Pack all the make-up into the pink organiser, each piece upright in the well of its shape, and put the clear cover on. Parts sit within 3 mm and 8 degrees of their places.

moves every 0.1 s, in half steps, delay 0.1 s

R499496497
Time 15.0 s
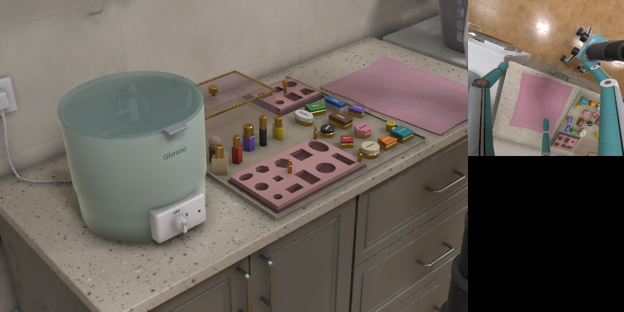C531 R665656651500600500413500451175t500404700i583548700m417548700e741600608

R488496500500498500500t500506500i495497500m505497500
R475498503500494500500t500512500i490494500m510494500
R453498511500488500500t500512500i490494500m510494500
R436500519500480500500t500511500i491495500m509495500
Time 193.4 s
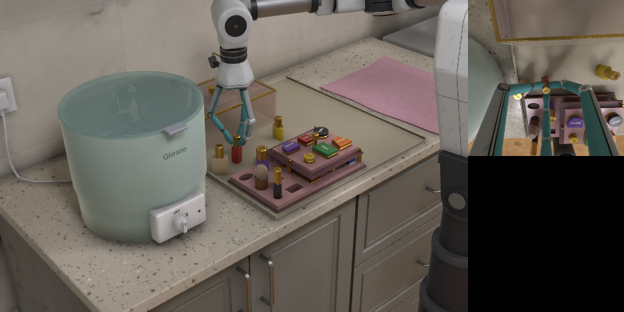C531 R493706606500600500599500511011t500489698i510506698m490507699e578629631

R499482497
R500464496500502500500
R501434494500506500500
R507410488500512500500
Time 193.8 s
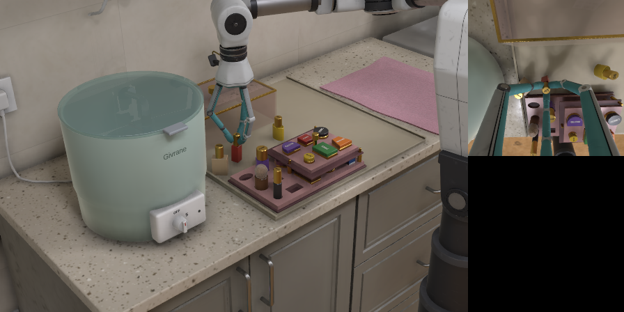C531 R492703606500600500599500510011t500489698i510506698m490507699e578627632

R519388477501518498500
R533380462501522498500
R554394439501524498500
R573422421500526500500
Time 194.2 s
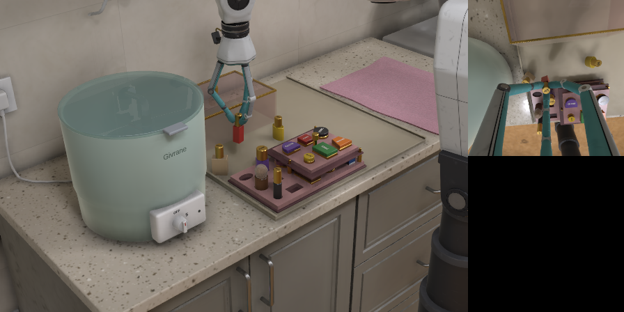C531 R496686603500600500600500500011t500489698i510506698m490507699e579619634

R586460403500526500500
R593498400498526499500
R581542411499520497500
R563576429499516497500
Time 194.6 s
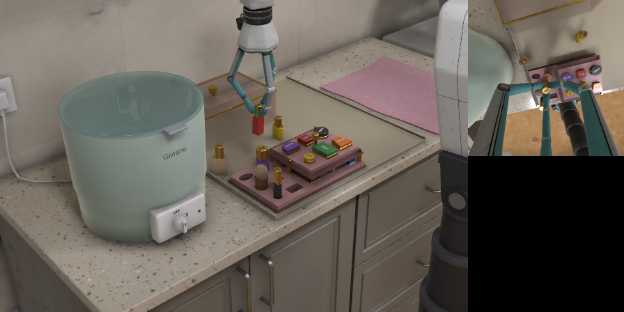C531 R509680588499600500599501486011t500489698i510506698m490507699e583621636

R539590456
R520586475
R508570491
R503552495t500515495i478488490m522485489
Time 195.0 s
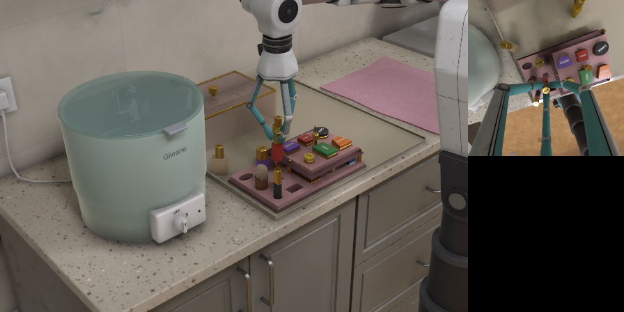C531 R515694581500600500598500481011t500489698i510506698m490507699e585628635

R499530497
hold
hold
hold
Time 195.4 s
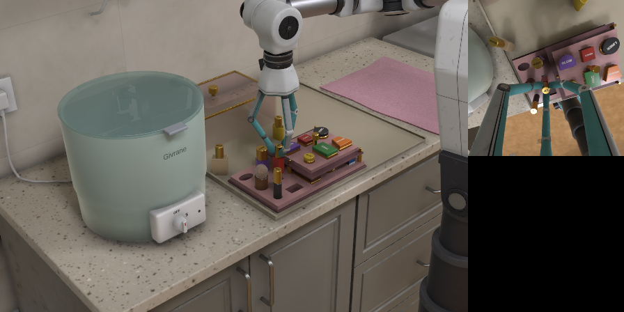C531 R515699581500600500598500481011t500488698i509506698m490506699e586630635

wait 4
R500500496500502500500
R499504497500504500500
R499510497500506500500
R499512497
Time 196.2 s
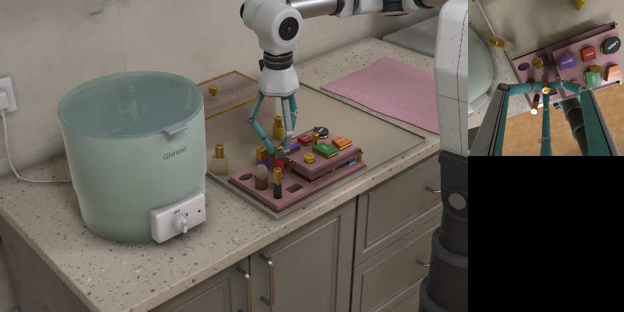C531 R515700581500600500598500480011t500488698i509506698m490506699e586631635

R499512497
R501512498
R501512498
R501512498
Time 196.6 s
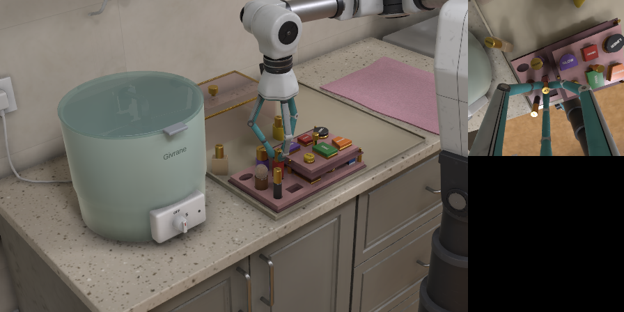C531 R515702581500600500598500478011t500488698i509506698m490506699e586632635

R500512496
R500512496
R500510496
hold
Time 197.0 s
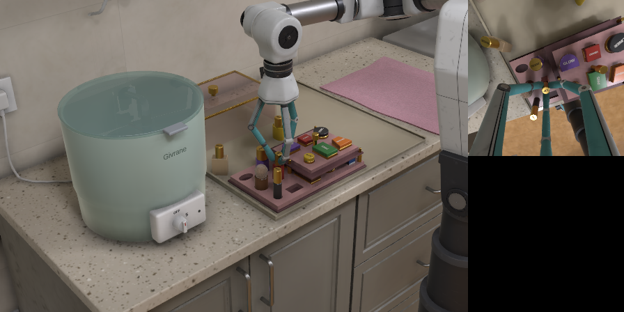C531 R515704581500600500598500478011t500488698i509506698m490506699e586633634

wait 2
Rt500511496i484491493m517489492
R499500497t500504499i494497498m506496498
Rt500499500i501500500m499500500
R499498497t500499500i501501500m499501500
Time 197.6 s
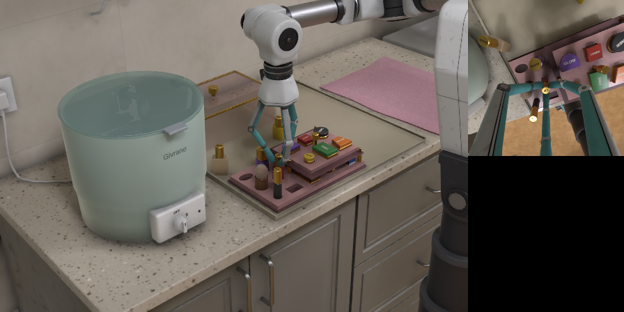C531 R515705581500600500598500478012t500487698i510506698m489507699e586633634

Rt500498500i501501500m499501500
R501496498t500498500i502501500m498501500
R501490498t500497500i503502500m497501500
R501480498i503502500m497502500
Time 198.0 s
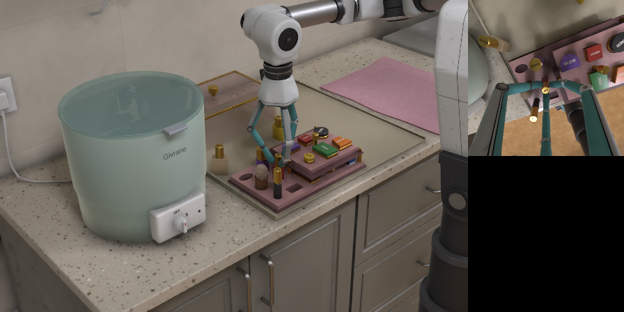C531 R515705581500600500598500478019t500484699i513508699m486508699e586633634

R499464497t500497500i503502500m497501500
R496448500t500497501i503501501m497501501
R472438506500506500500i503501501
R445440520500510500500t500498501
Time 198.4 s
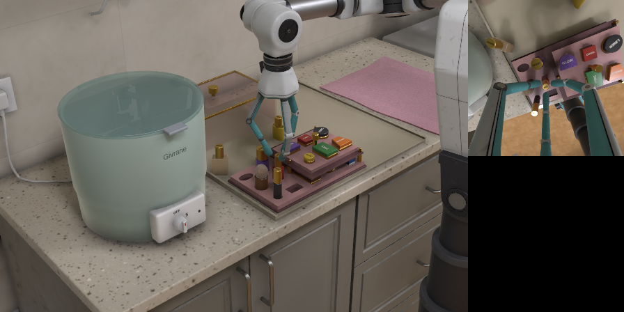C531 R514698582500600500597500478027t500480699i517510699m483510700e585630635

R414454532500518500500t500499500m499501500
R395470541500524500500
R385486544502528501500
R385500544502528501500
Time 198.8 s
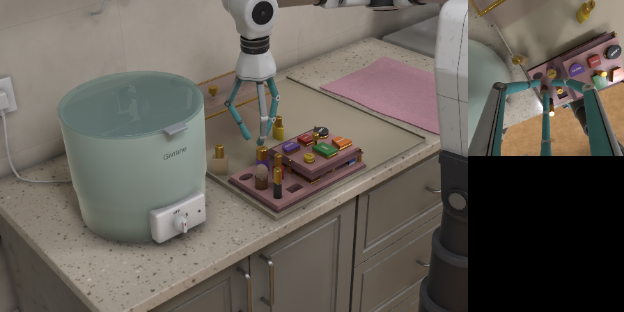C531 R499692588500600499594499466029t500479699i517510699m482511700e576626631

R397512540502526501500
R413522533502524501500
R441528522
R468530510501510503500
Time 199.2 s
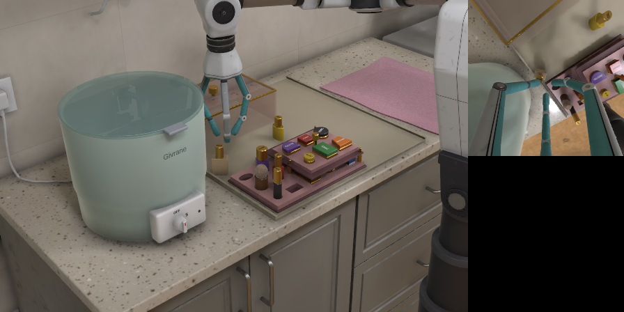C531 R484695594501600500589499454029t500479699i517510699m482511700e568625624

R486522503
hold
hold
hold
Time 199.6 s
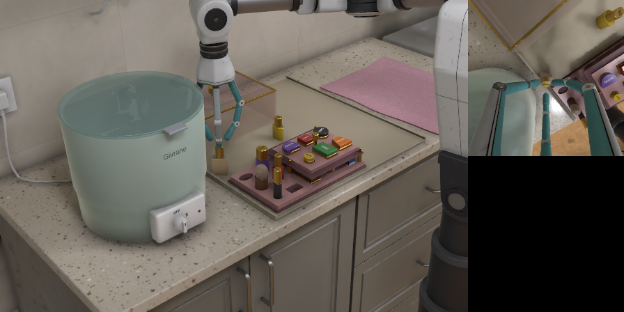C531 R483698595500600500588500452029t500479699i517510699m482511700e567627624

hold
R501506498
R499514497
R499526497
R500530496
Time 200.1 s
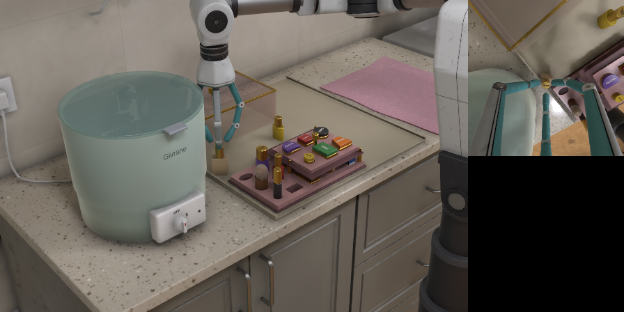C531 R482700595500600500588500452029t500479699i517510699m482511700e567628624

R502530497
R502524497
R499516497
R499506497
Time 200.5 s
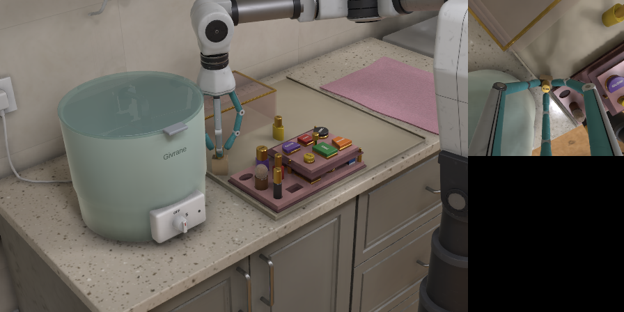C531 R483705595500600500588500452029t500479699i517510699m482511700e567630623

hold
Rt500503500i498499500m503498500
Rt500508500i493496500m508495500
Rt500501499i498499499m503498499
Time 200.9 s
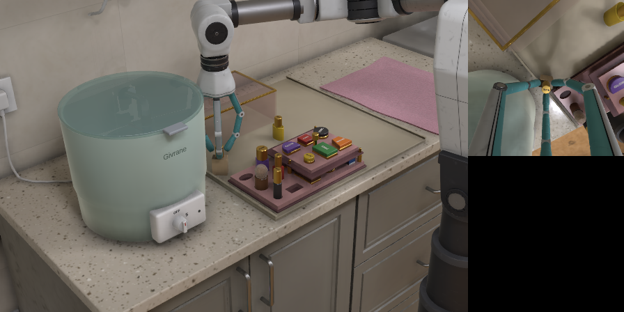C531 R482705595500600500588500452022t500483699i515509700m485509700e567630623

Rt500508497i490494496m510494496
Rt500503500i496498499m505497499
Rt500510498i488493496m513493496
Rt500516495i480488492m521488492
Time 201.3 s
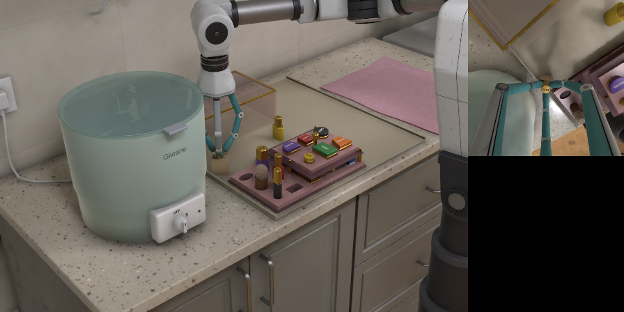C531 R482705595500600500588500452015t500486699i512507699m489507699e567630623

Rt500519493i476486490m524486489
hold
hold
R502482497500498500500i477486489
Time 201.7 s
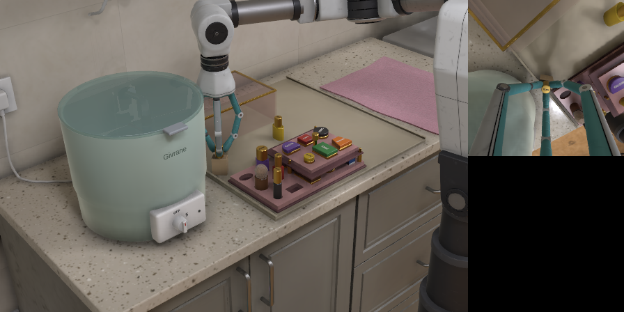C531 R482705595500600500588500452013t500487699i511507699m489506699e567630623

R502464497
R503438495500492500500
R508420491500486500500
R519410484501476498500
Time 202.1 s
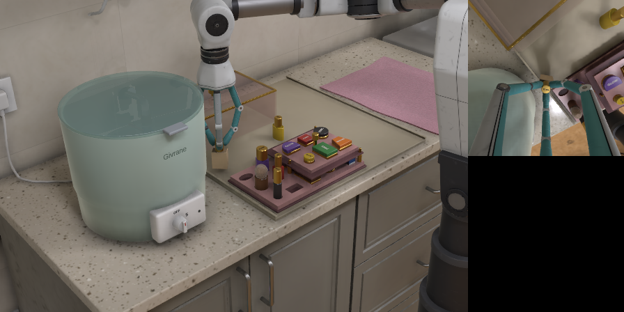C531 R483698595500600500590500456013t500487699i511507699m489506699e568626624

R532408480501470498500
R547416470501462498500
R558426463500458500500
R572444456500456500500
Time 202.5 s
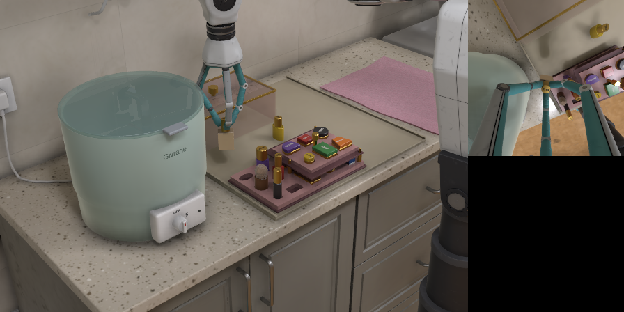C531 R489684591500600500596500473013t500487699i511507699m489506699e570620628

R580458451500454500500
R585474447501454498500
R588486446499454497500
R589494444499454497500
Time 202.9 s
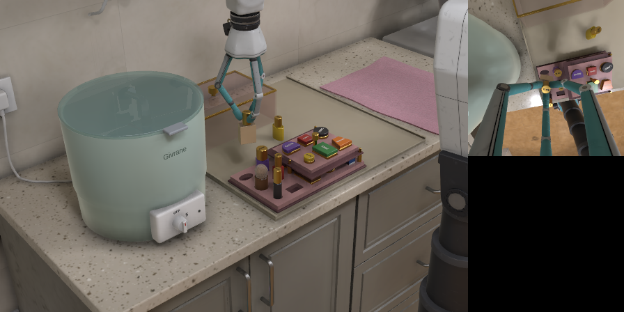C531 R502679583499600501600501499013t500487699i511507699m489506699e575619632

R589502444499454497500
R586510445499458497500i479483489m522489490
R582524447498462499500
R570544456498472499500
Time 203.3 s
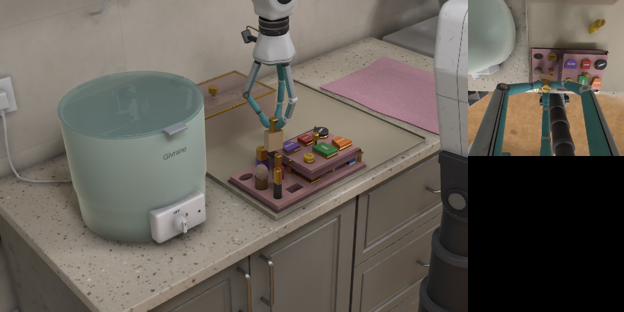C531 R516680575500600500597500523013t500486699i511508699m490506699e580620634

R554564466500480500500
R534576479501488498500i479482489m522489490
R517578487
R507566493
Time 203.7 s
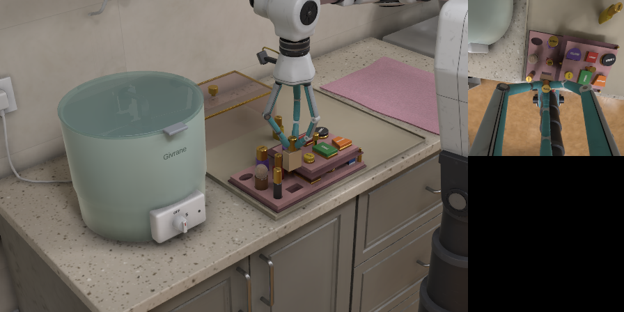C531 R523692571500600500595500531013t500486699i511508699m491506699e583627635

R502550497
R500528496
hold
hold
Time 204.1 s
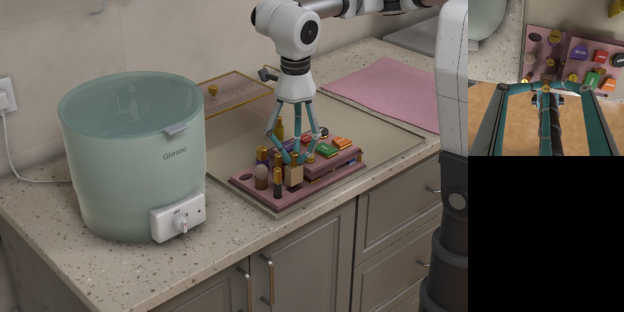C531 R523698570500600500595500532013t500486699i511508699m491506699e584630634

Ri480481489m522490490
hold
hold
Ri478483489m519489491
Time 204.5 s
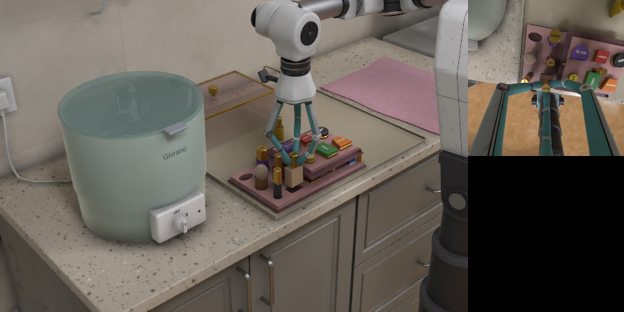C531 R523698570500600500595500532013t500486699i514506699m493507698e584630634

hold
Ri476484489m517488492
hold
hold
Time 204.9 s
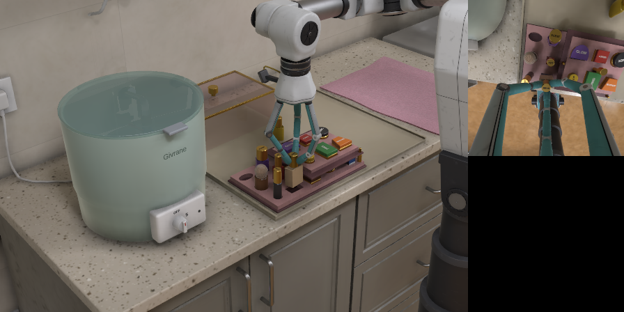C531 R523698570500600500595500532013t500486699i514506699m493506698e584630634

R501488498500502500500
R501478498500506500500
R501478498502516501500
R502488497502524501500t501519493i476485489m516487492
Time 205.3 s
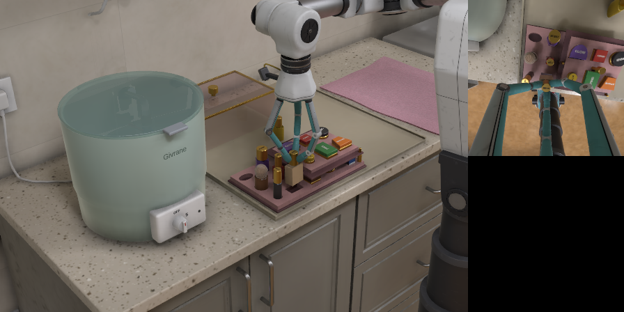C531 R523696570500600500596500529013t500486699i514506699m493506698e584629635

R502506497502522501500
R502518497
R502518497
Rt501518493i475484488
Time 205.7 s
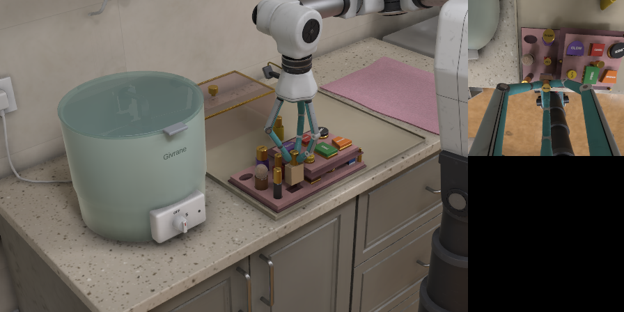C531 R524698570500600501598500520013t500486699i513507699m492506698e584630634

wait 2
Rt501519493
R499498497
hold
Rt501519493m516487493
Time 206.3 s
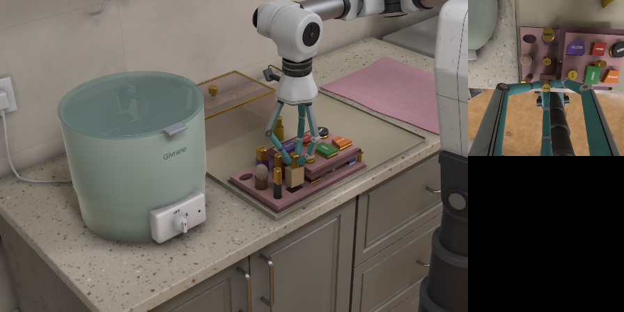C531 R524698570500600501598500519013t500486698i513507699m492506698e584631634

Rt501519493m515487493
Rt501519493
Rt501519493i475483488m516488492
Rt501519493
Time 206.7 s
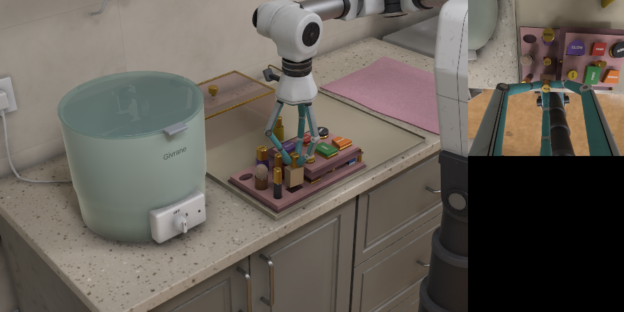C531 R524698570500600501598500519013t500486698i511508699m491505699e584631634

Rt501519493i476482488
Rt501519493i477482489m517489493
Rt501519493
Rt501519493m517490493
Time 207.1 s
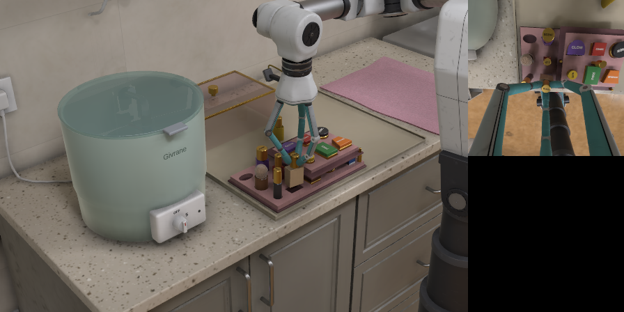C531 R524698570500600501598500519013t500486698i511508699m490505699e584631634

Rt501519493
Rt501519493i478482489
Rt501519493
R501502498500494500500t501519493
R501504498500488500500t501519493
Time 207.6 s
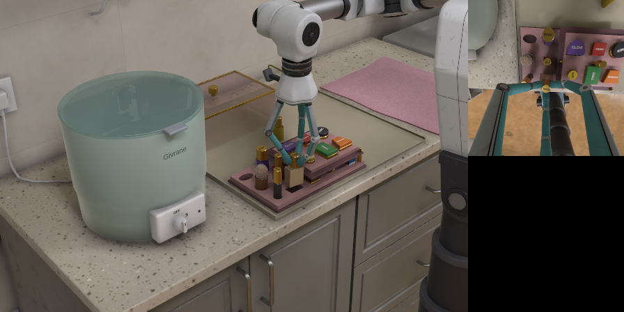C531 R524698570499600501598500520013t500486698i511508699m490505699e584631634

R501508498500484500500t501519493i478481489
R502508497500482500500t501519493m517490493
R502508497500482500500t501519493
R502508497498484499500t501519493
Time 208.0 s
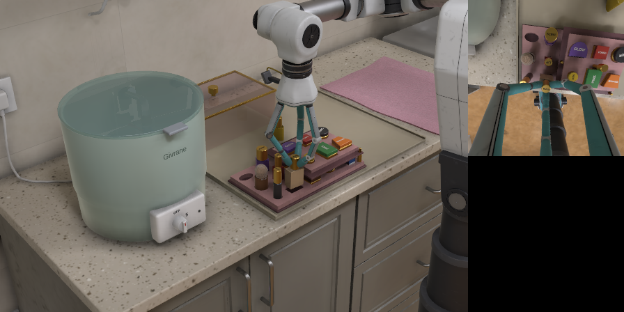C531 R524700570500600501596500528013t500486698i511508699m490506699e585631634

R499510497500488500500t501519493
R499510497t501519493m516491493
R499510497t501519493i479481489
R502510497t501519493
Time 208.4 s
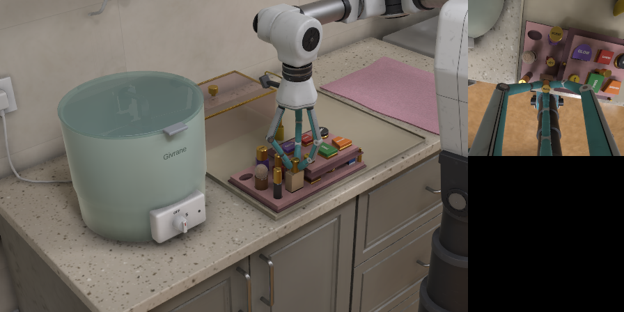C531 R524702570500600500594500534013t500486698i511508699m490506699e585632634

R502512497t501519493
R501512498t501519493
Rt501519493
Rt501519493
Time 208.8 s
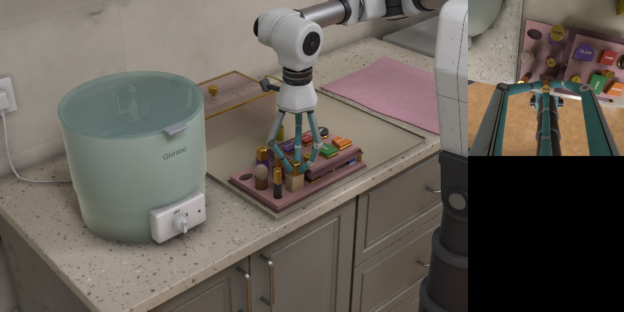C531 R524704570500600500594500534013t500486698i512508699m491506699e585632634

Rt501519493
Rt501519493i479481489
Rt501519493
Rt501519493
Rt501510497i489490495m508496497
R500502496t500501500i499500500m500500501
Rt500499500i501500500m499500500
Rt500499500i501501500m499501500
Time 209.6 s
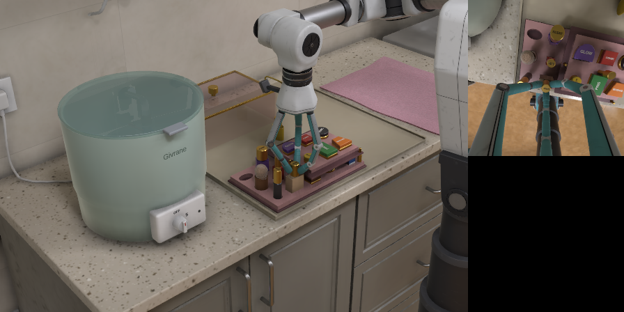C531 R524704570499600500594500534016t500485699i513509699m490506700e585633634

R501500498t500498500i501500500m498501500
R501496498t500498500i502501500m498501500
R501492498t500495500i504502500m494503500
R499484497m494503500
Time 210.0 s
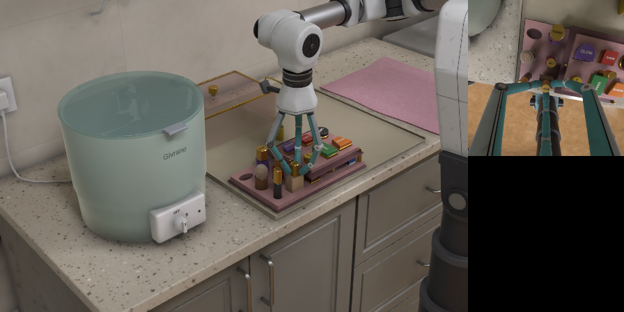C531 R524704570500600500594500534023t500481699i516510699m487508699e585633634

R499470497t500498500
R500450500
R498442522500498500500
R494446560
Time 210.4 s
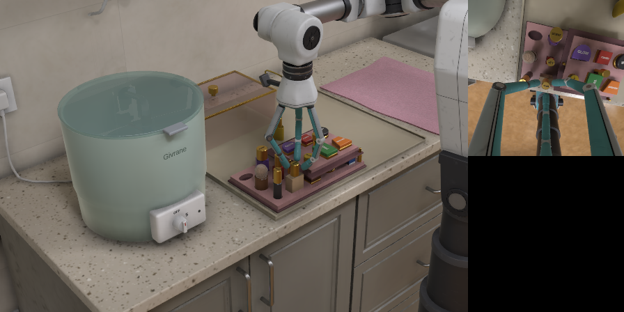C531 R524698571499600500594500534029t500479699i518511699m482510699e585629635

R490462595498496499500
R489478620500494500500
R489488632500492500500
R488494636500492500500
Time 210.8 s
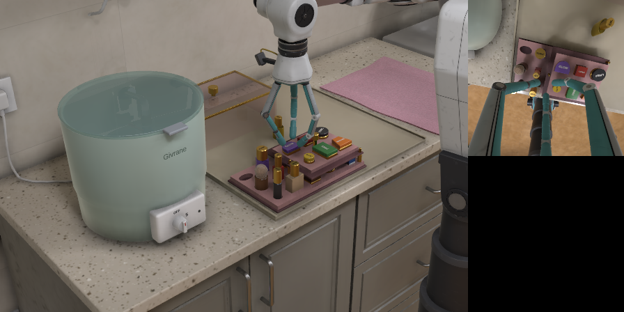C531 R522693589500600500593500537029t500479699i518511699m482510699e594625640

R487496638500492500500
R487498638500490500500
R487502638502490501500
R488506636502490501500
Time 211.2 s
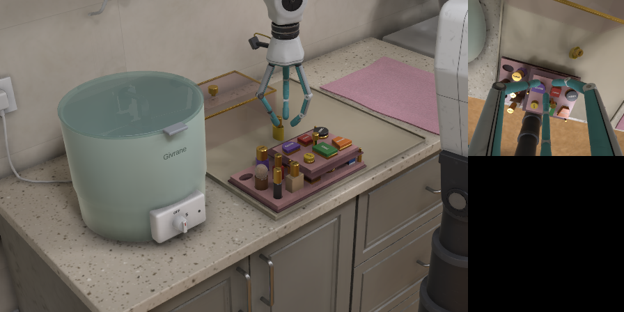C531 R520693611500600499591500542029t500479699i518511699m482510699e603623644

R489516627502492501500
R491528610502494501500
R494536581503496499500
R495540549
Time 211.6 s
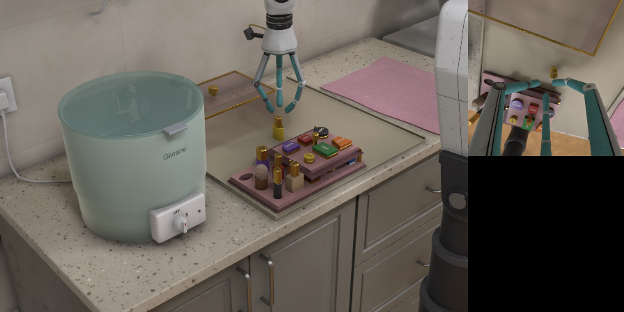C531 R519697630500600499589500545029t500479699i518511699m482510699e607623645

R498532522502498501500
hold
hold
hold
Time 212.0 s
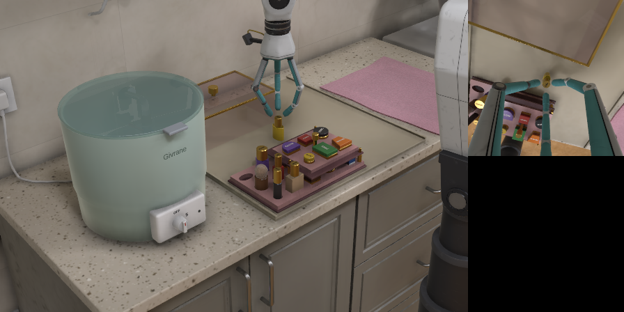C531 R518702633500600500589501546029t500479699i518511699m482510699e607624644

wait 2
R501506498500502500500
R502514497
R502526497501504498500
R502530497
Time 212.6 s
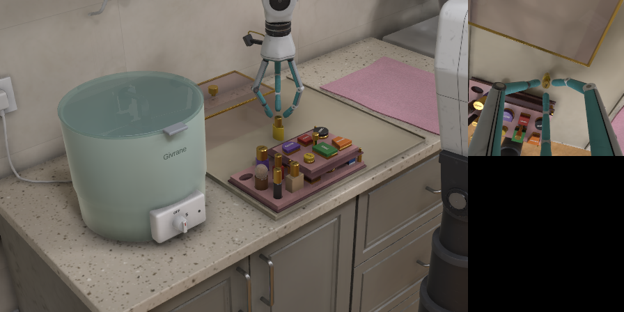C531 R519703633500600500589501545029t500479699i518511699m482510699e607625644

R500530496
R499524497
hold
hold
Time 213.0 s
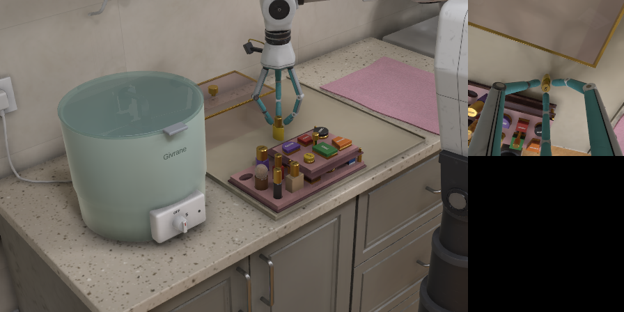C531 R519708633500600500590500544029t500479699i518511699m482510699e607627644

hold
Rt500501500i498499500m502499500
R502498497t500507500i494496500m507496500
Rt500511500i491494500m509495500
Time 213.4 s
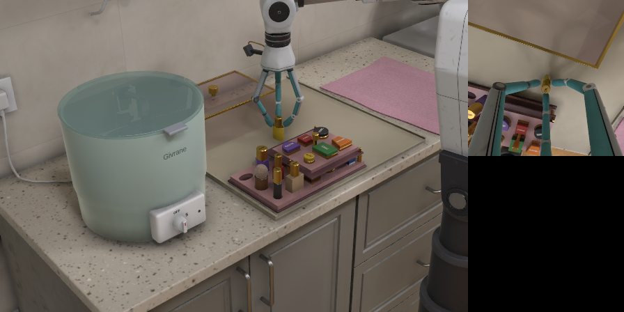C531 R519709633500600500590500544024t500482699i516510699m485509699e607627644

Rt500502500i496497499m504498499
Rt500507497i489493495m511494495
Rt500514494i480489491m520489491
R499498497t500518493i478488490m522487490
